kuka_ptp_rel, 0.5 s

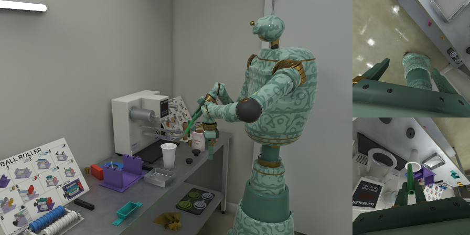R joints 13 12 -35 131 36 -124 56, 416 -124 1070, 65 0 -76, -29 93 -24, 17. L joints 68 42 -94 111 93 -94 101, 370 166 973, 0 0 -100, 0 -100 0, 110. Torso joints 478. Base. Camera 555 1419 1520, -2 -96 -28, -100 2 -1

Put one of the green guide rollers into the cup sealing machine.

R: PTP_REL {A1 2.33, A2 -0.09, A3 -2.30, A4 -3.20, A5 0.81, A6 -4.20, A7 -4.39}
R: GRIP(0.0)
L: PTP_REL {A1 0.03, A2 -0.10, A3 -0.03, A4 -0.02, A5 0.03, A6 -0.06, A7 0.10}
SET_base({forward 0.0, left 0.3, turn_left 0.05})
